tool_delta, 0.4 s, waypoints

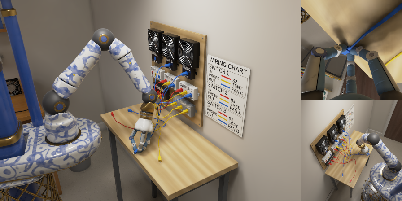R -85 758 1034, -23 89 -39, 89 3 -45, 5, tips 0 -21 145, 3 2 145, -7 1 147. Base. Camera 771, -2 44 90, 100 4 0

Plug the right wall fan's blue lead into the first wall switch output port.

R495497480500500500523t500523489i472484475m532484472 B500500500
